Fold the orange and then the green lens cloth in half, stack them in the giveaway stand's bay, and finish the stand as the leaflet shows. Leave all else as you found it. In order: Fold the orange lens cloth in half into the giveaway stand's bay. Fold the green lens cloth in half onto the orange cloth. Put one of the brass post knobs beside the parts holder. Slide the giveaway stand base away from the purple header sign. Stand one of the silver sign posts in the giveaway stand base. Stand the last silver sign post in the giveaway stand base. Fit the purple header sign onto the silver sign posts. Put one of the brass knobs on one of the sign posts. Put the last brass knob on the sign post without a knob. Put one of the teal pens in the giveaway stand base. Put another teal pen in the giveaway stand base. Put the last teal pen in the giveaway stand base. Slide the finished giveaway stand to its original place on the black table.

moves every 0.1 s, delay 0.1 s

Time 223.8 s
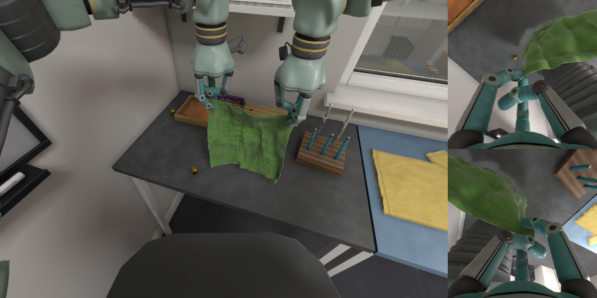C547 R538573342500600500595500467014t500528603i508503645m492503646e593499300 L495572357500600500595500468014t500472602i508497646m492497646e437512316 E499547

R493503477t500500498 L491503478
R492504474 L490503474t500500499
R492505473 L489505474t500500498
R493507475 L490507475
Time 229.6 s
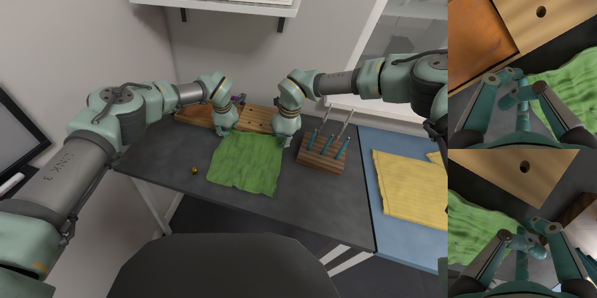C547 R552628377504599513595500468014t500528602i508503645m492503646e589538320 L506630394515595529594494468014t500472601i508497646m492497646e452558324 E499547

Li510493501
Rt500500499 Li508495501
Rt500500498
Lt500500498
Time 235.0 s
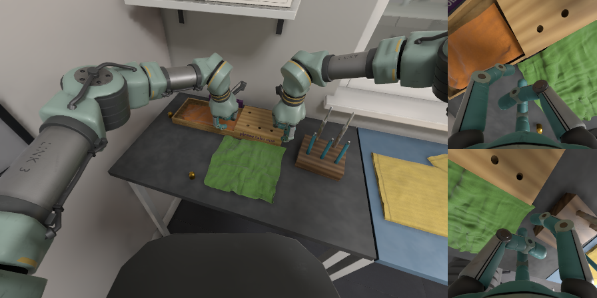C547 R551617370505599513594500467028t500528602i520512646m487508647e591530313 L506619387516595528594494466028t500472603i520488647m486492647e446550322 E499547

R492499481 L492499480 B515495499
R492498480 L491499479e482500499 B515495499
R492498479 L492498479e482500498 B515495499
R492498479 L491498478500499500500e482502498 B515495499
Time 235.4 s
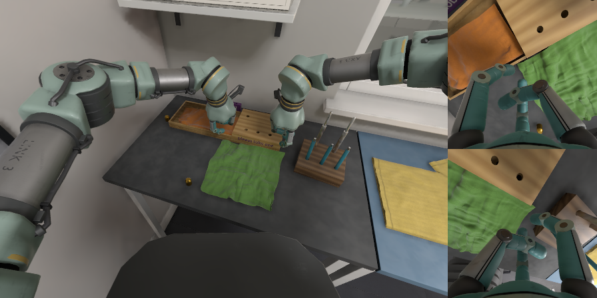C547 R545617369505599513594500467028t500528602i520512646m487508647e589529316 L500619386516594529594495466028t500472602i520488647m486492647e436548326 E499547

R492498479 L492498478e485498498 B515495499
R492499480 L492499479e486499498 B515495500
R492499481 L492499481 B514495500
R493499482500499500500 L493499482 B512496499
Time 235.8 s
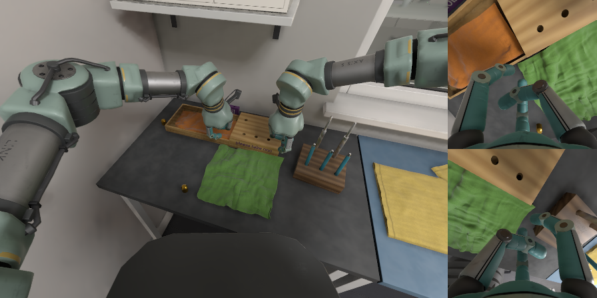C547 R545616360505599513595500468028t500528603i520512646m487508647e592527313 L499618377515594529594495468028t500472603i520488647m486492647e432547322 E499547

R494499484 L493498484 B511497499
R494498485 L494498485 B510497499
R495498488 L495498487 B508497500
R496499490 L496499490 B506498500
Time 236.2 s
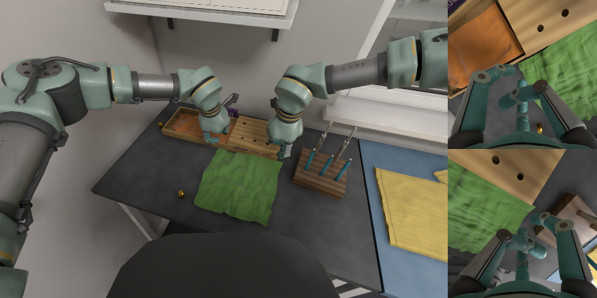C548 R541617354504599513595500468028t500528602i520512646m487508647e591526311 L495618371516594529594495467029t500472602i520488647m486492647e426546321 E499547

R498498492 L497499492 B504499500
R498498494 L498499494 B502499500
hold
hold
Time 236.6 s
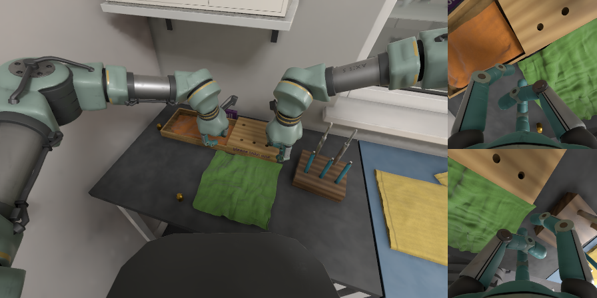C548 R545618352504599513595500469028t500528603i520512646m487508647e596527313 L499620369515595529595495468028t500472602i520488647m486492647e429547320 E499547

hold
hold
hold
hold
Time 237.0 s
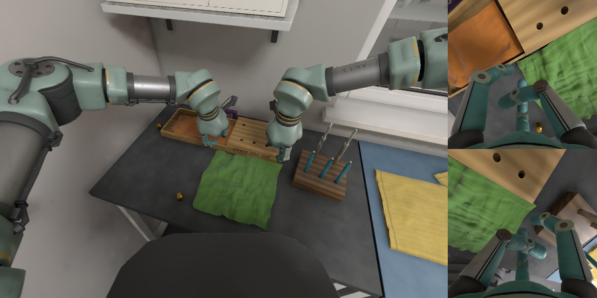C547 R542615353504599513595500467028t500528602i520512646m487508647e593524313 L496617370516595529594495467028t500472602i520488647m486492647e425544323 E499547

hold
hold
R498502496499505501500 L499501495498496500500
R497506492498511501500 L499505490495491501500
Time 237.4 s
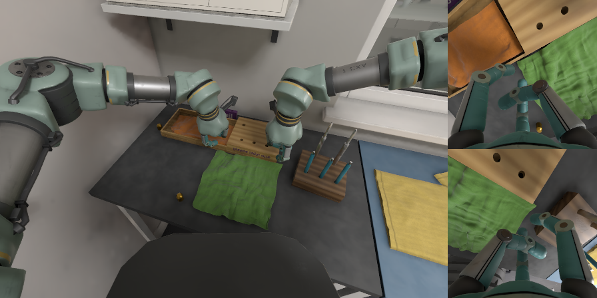C547 R542615353504599513594500467028t500528602i520512646m487508647e593524313 L496617370516595529594494467028t500472602i520488647m486492647e426544323 E499547

R494513486497519503500 L498510483489482502500
R492518481496526503500 L498515476485475503500
R491522477495531504500 L497518472482470504500
R491522477494533504500 L497519470481469505500
